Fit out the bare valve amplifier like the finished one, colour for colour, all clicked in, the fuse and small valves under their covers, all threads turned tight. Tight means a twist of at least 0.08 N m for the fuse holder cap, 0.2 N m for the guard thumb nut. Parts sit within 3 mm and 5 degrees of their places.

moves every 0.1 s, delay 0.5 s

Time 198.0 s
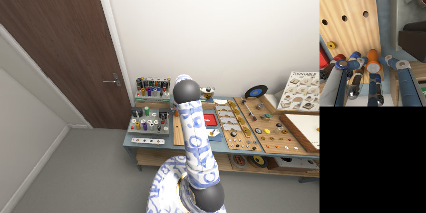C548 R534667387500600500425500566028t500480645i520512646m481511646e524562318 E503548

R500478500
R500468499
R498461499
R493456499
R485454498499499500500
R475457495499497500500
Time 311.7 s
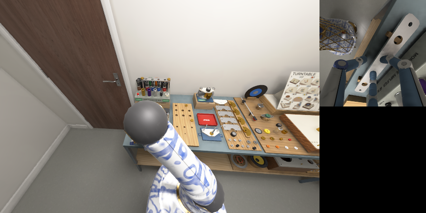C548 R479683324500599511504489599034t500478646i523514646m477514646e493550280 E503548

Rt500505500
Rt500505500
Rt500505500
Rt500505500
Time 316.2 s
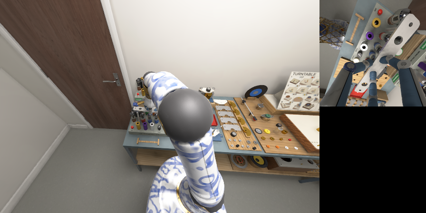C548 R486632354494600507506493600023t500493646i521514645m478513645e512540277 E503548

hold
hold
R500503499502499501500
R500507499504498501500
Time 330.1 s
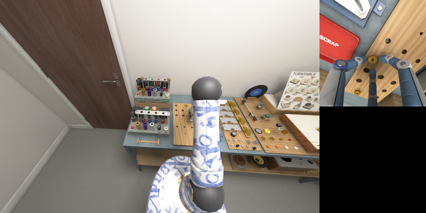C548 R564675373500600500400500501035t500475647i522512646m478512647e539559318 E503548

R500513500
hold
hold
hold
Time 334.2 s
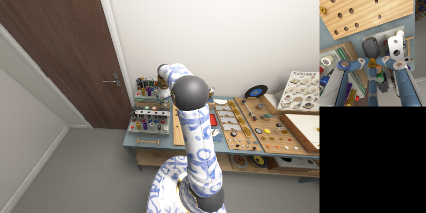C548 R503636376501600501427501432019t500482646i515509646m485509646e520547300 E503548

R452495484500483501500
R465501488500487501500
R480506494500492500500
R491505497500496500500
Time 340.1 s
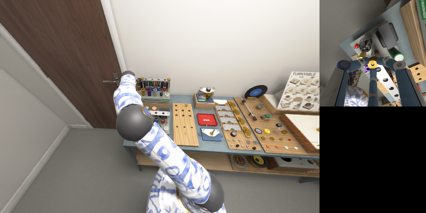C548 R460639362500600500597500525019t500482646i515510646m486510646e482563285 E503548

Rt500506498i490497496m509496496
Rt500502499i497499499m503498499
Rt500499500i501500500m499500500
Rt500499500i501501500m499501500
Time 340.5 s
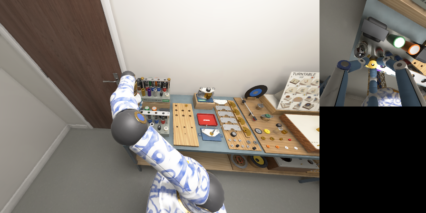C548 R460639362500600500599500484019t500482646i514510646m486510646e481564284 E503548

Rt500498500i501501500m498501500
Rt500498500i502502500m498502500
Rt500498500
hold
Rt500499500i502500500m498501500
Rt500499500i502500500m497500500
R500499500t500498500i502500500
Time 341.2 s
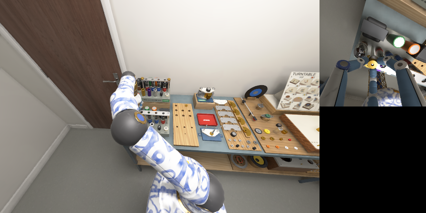C548 R460640362500600500599500484025t500479646i517511646m483511646e481564284 E503548

R499497500
R499496500500496500500i502500500
R500497501500477500500
R501499501500456500500e508494504
R501500500499445500500
R500500499499443500500
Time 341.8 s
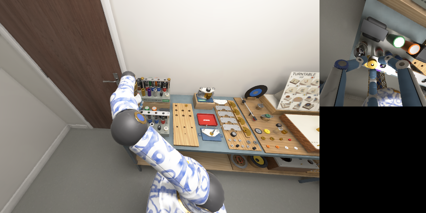C548 R460640362500600500599500484030t500477646i519512646m480512646e481564284 E503548

R500499500500443500500
R500499500500443500500e510493504
R500500500500443500500
R500500500500443500500
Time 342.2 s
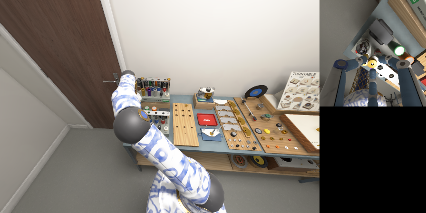C548 R460639362500600500596500527032t500476646i521512646m480512646e483562285 E503548

R501500500500443499500
R501499500500443499500
R500500500499442500500e509496506
R500500500499443500500
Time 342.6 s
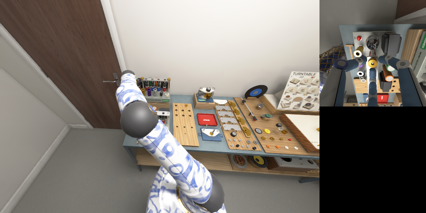C548 R460638362500600500545500589032t500476646i521512646m480512646e487559287 E503548

R500500500500443500500
R500500500500443500500
R501500500500443500500
R501499500500443499500
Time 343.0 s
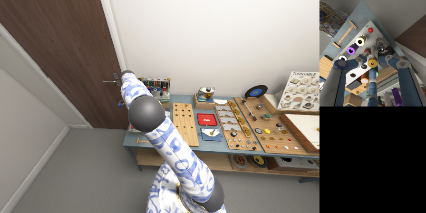C548 R460638362500600500464500593032t500476646i521512646m480512646e492556290 E503548

R500500500500443499500e507499505
R500500500500443500500
R500500500499443500500
R501499500499443500500
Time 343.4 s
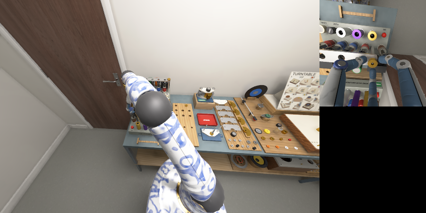C548 R460639362500600500407500535032t500476646i521512646m480512646e497554293 E503548

R500500500500443500500
R500500500500446500500e507499504
R500500500500466500500
R500500500500487500500
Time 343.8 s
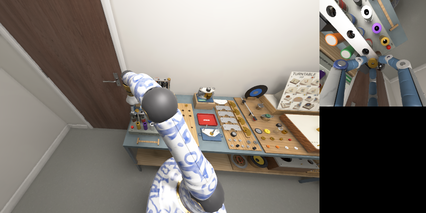C548 R460638362500600500411500454032t500476646i521512646m480512646e501553295 E503548

hold
hold
Rt500502500i499499500m502499500
Rt500504500i497498500m503498500
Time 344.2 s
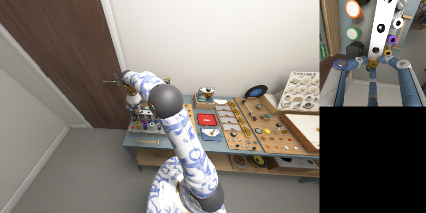C548 R460638362500600500472500404032t500476646i521512646m480512646e505553299 E503548

Rm503498500
Rt500504500i497498500m503498500
Rt500504500i497498500m504498500
Rt500504500i497498500m504498500
Rt500504500i496498500m499500500
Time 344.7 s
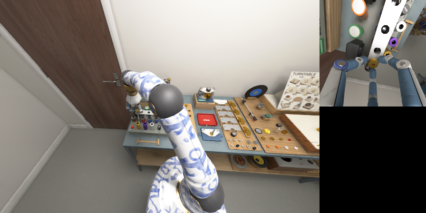C548 R460638362500600500474500404031t500477646i521512646m480512646e505553299 E503548

Rt500501499i498499499m502498498
Rt500504498i494497497m507495496
Rt500506497i492496496m511494495
R500500500500504500500m510495496
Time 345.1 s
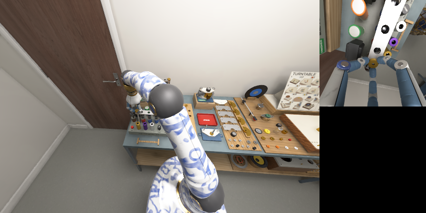C548 R460638362500600500474500404023t500482646i517510646m483510647e505553299 E503548

R500499500500524500500m509495496
R500499500500545500500
R500500500500555500500i492496496
R500499500501557500500t500507496i490495495m509493495
R500499500501557500500t500508496i489495494m510493495e489501492
R500499500500557500500t500509496i488495494m510492495
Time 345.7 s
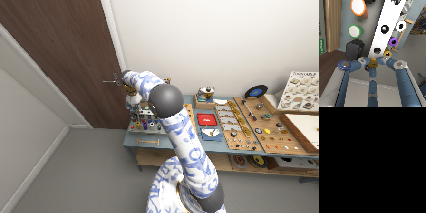C548 R460638362500600500472500404020t500483646i516509646m484510646e505553298 E503548

R500499500500557501500
R500499500500557500500m510493495
R500499500500557500500e488504493
R500499500500557500500
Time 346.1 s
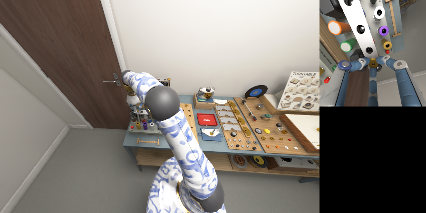C548 R460638362500600500415500447020t500483646i517508646m485510646e502553296 E503548

R500499500501558500500
R500499500501558500500
R500499500500557500500e488506493
R500499501500557501500
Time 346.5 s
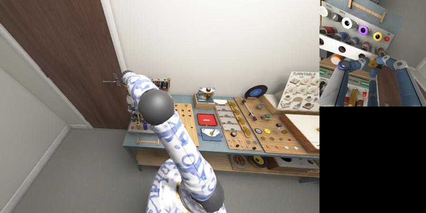C548 R460639362500600500404500527019t500483646i517508646m485509646e498554294 E503548

R500499501501557501500
R500499500501557500500
R500499500500557500500
R500499500500557500500e487509494
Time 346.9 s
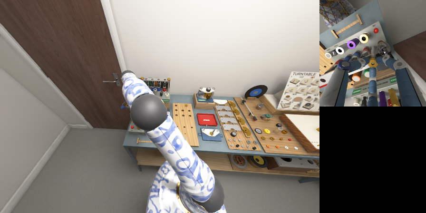C548 R460639362500600500466500594019t500483646i516508646m485509646e492556290 E503548

R500499500501557500500
R500499500501557500500
R500499500500557500500
R501499501500554500500e488510496
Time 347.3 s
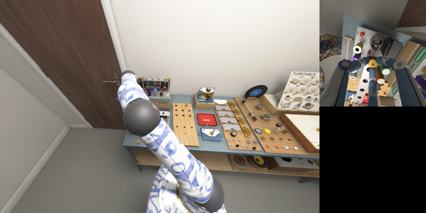C548 R460639362500600500537500593019t500483646i516508646m484509646e489558288 E503548

R501499500500535500500
hold
Rt500508496i491497496m509494495
R500499500t500506497i493498497m507495496
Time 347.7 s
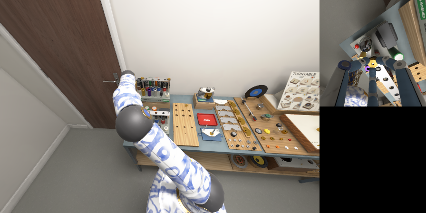C548 R460638362500600500594500535019t500483646i516508646m484509646e484561285 E503548

Rt500505498i495498498m506496497
R501499500t500501499i498499499m502499499
Rt500499500i500499500m501500500
Rt500499500i501500500m499500500
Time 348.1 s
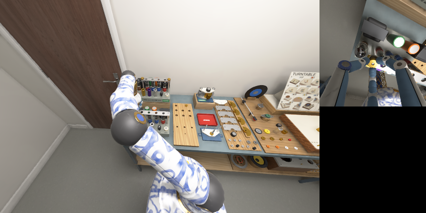C548 R460639362500600500599500484019t500483646i516508646m484509646e481564284 E503548

Rt500498500i502501500m499501500
Rt500498500m498501500
Rt500497500i503502500m497502500
Rt500497500i501501500
Ri502501500
Rt500498500i501501500
R500500500500497500500
R500500500500477500500
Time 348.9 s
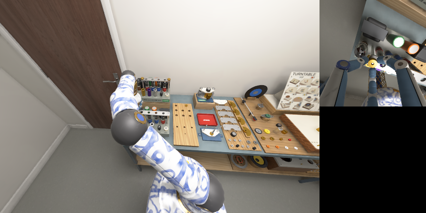C548 R460639362500600500599500484025t500480646i518510646m482510647e481564284 E503548

R500500500500456500500m500501500
R501499500500445500500
R501499500500443500500e511492504
R501499500500443500500i501501501
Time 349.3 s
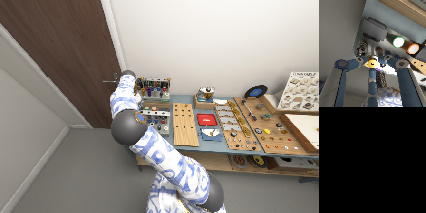C548 R460639362500600500599500485030t500477646i520511646m480511647e481564284 E503548

R500500500500443500500
R500500500500442500500
R500499500500443500500e510494506
R500499500499443499500
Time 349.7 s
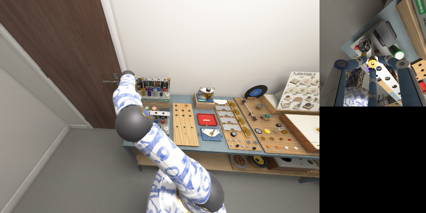C548 R460639362500600500589500546031t500476647i520511646m480512647e484561286 E503548

R500500500500443499500
R501500501500443500500
R501500500499443500500
R500500500499443500500e508497506
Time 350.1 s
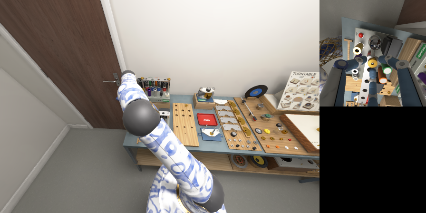C548 R460638362500600500515500599032t500476647i521512647m480512647e490557288 E503548

R499500500500442500500
R500499500500442500500
R501499500500443500500
R501500500500443499500
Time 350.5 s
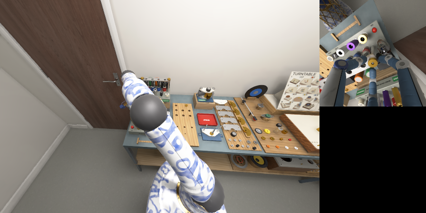C548 R460638362500600500437500578032t500476647i521512647m480512647e495555292 E503548

R500500499500443499500
R500500500499443500500e507499505
R500500500499443500500
R500500500500443500500
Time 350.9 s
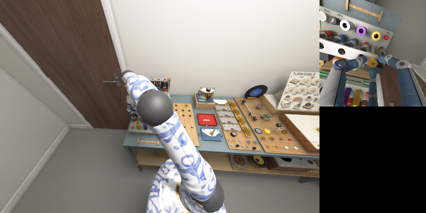C548 R460638362500600500401500515032t500476647i521512647m480512647e498554293 E503548

R500499500500447500500
R501499500500466500500
R500500500500487500500
hold
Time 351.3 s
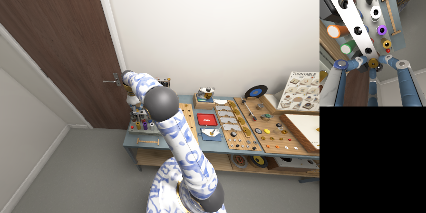C548 R460639362500600500422500437032t500476647i521512647m480512647e502553296 E503548

Rt500503500i497498500m503498500
Rt500505500i495497500m505497500
hold
Rt500505500i495497499m505497499
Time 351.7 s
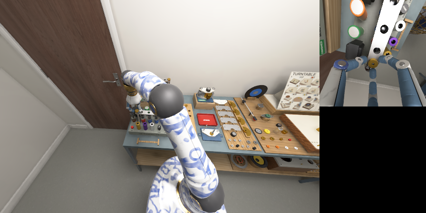C548 R460638362500600500473500404032t500476647i521512647m480512647e505553299 E503548

Rt500505500i495497499m501499499
Rt500501500i498499499m502499499
Rt500503498i494497497m507496497
Rt500507496i490494494m512493494
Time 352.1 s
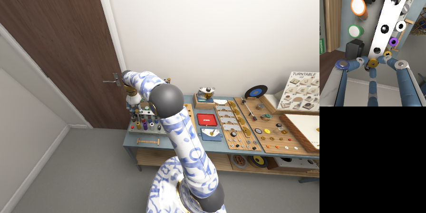C548 R460638362500600500473500404024t500480647i518510647m483510647e505553299 E503548

R500500500500504500500t500507497i490495495m511493495
R501500500500523500500m509494495
R501499500500544500500m509494496
R500499500500555500500t500506497m510494495
R500499500500557500500t500507496i489494495m511493494e488502492
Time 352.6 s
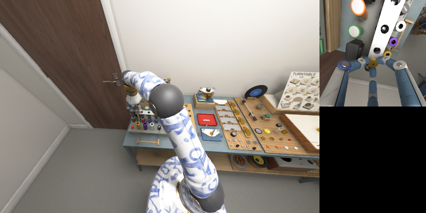C548 R460639362500600500473500404021t500482647i516509647m484510647e505553299 E503548

R500499500501558500500t500508496i488493494m512492494
R500499500501557500500t500509496i487493494m513492493
R501499500500557500500
R501499500500557500500
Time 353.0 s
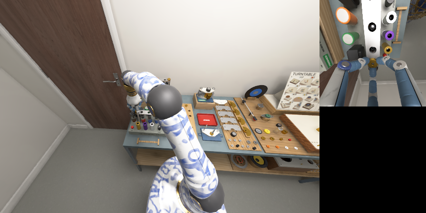C548 R460639362500600500436500423020t500482646i516509646m484509647e504553298 E503548

R500499500500557500500e488504493
R500499500500557500500
R500499500501557500500
R500499500501557500500
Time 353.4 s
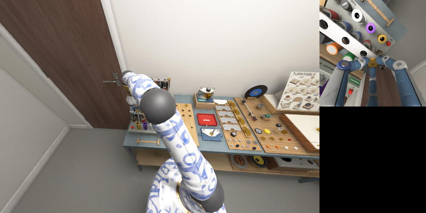C548 R460639362500600500400500497020t500483646i516509646m485509646e500553295 E503548

R500499500500557501500
R500499500500558501500e488506493
R500499500501558500500
R500499500501557500500
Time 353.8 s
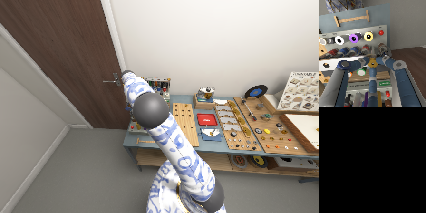C548 R460639362500600500430501572019t500482646i516508647m485509646e495555292 E503548

R500499500500557500500
R500499500500557500500e488509494
R500499500501557500500
R500499500501557500500
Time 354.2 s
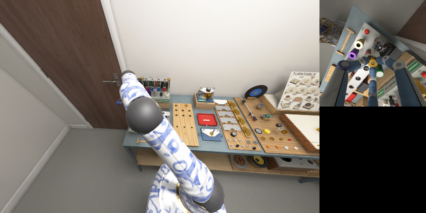C548 R460639362500600500507500600019t500482646i516508647m485509646e491557289 E503548

R501499500500557500500
R501499500500554500500e488510495
R500499500500534500500
R500499500501513500500
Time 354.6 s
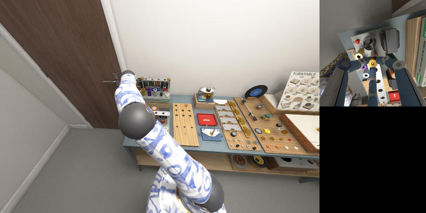C548 R460638362500600500579500562019t500482646i515508647m485509646e486560287 E503548

hold
R500499500500500500500
Rt500507497i490496495m509494496
Rt500502499i497498499m503498499
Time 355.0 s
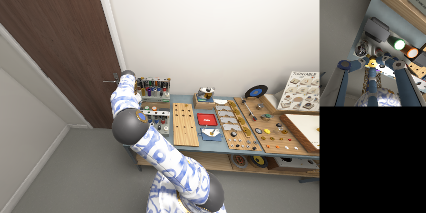C548 R460639362500600500599500489019t500482646i515508647m485509646e482563285 E503548

Rt500499500i501500500m499500500
Rt500498500i501500500m499501499
Rt500498500i502501500
Rt500498500m499501500
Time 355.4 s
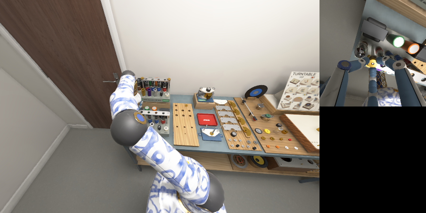C548 R460639362500600500599500483019t500482646i515509647m485509647e481564284 E503548

Rt500497500i503502500m497502500
hold
Ri503502500
Rt500499500
R500500500500496500500t500499500
R500500500500477500500
R501500500500456500500
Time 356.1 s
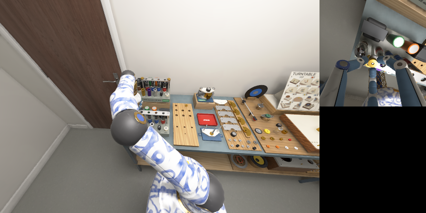C548 R460638362500600500599500484026t500479646i518510647m482511647e481564284 E503548

R501499500500445500500
R500499500500443500500e510492505
R500500501500443500500
R500500500500442499500
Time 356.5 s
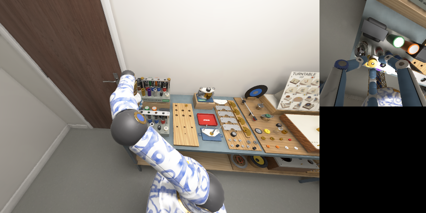C548 R460638362500600500599500490031t500477646i521512647m480512647e481563285 E503548

R501500500500443499500
R501499500499443500500
R500500500499443500500e510495506
R500499500500443500500
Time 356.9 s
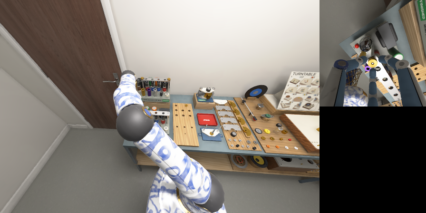C548 R460638362500600500584500554031t500476646i521512647m480512647e485560286 E503548

R500500500500443500500
R501500500499443500500
R501500500500443499500
R500500500500443499500e508497505
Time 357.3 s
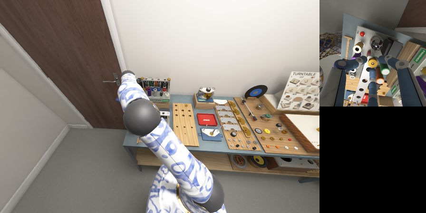C548 R460639362500600500515500599032t500476646i521512647m480512647e490557289 E503548

R499499500500443500500
R500500500499443500500
R501500500499442500500
R501500500500442500500e508499505
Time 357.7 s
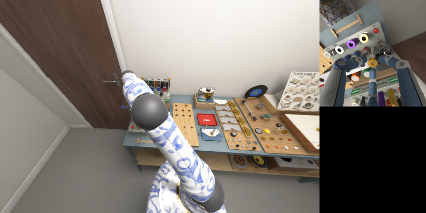C548 R460639362500600500429500571032t500476646i521512647m480512647e496554292 E503548

R500499500500443500500
R500499500500443500500
R500500500500443500500
R501500500500447500500
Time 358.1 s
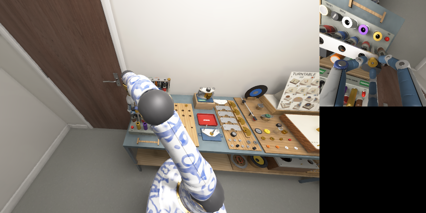C548 R460639362500600500400500505032t500476646i521512647m480512647e499554294 E503548

R500500500500466500500
R500500500500487500500
hold
Rt500502500i496498499m502498500
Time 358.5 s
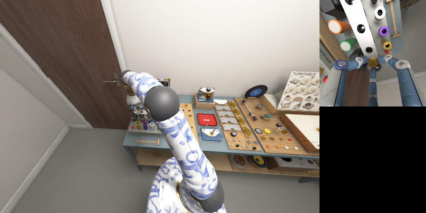C548 R460638362500600500430500429032t500476646i521512647m480512647e503553297 E503548

Rt500504500i494497499m504497500
Rt500504500m504497500
Rt500504500i496497500m505498500
Rt500504500i501500500m501500500
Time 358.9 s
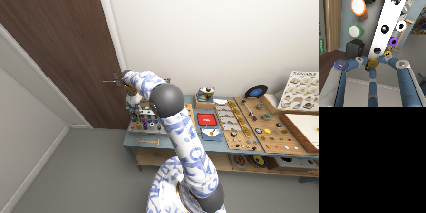C548 R460638362500600500473500404032t500476646i521512647m480512647e505553299 E503548

Rt500504501i501500500
Rt500501499i496498498m504498498
Rt500504498i490495496m510494496
R500500499500504500500t500506496i489494495m511493494
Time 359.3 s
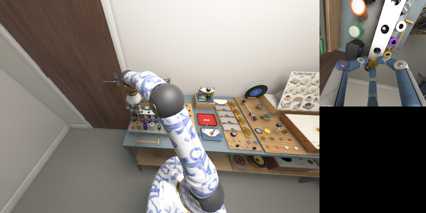C548 R460638362500600500473500404023t500481646i517510647m483510647e506553299 E503548

R500500500500523500500m510494495
R500499500500544500500i491496496e490500494
R500499500500555500500t500506497i489496495m510494495
R500499500500557500500t500507497i488496495m511493494
R500499500500557500500t500508496i486496494m512492494
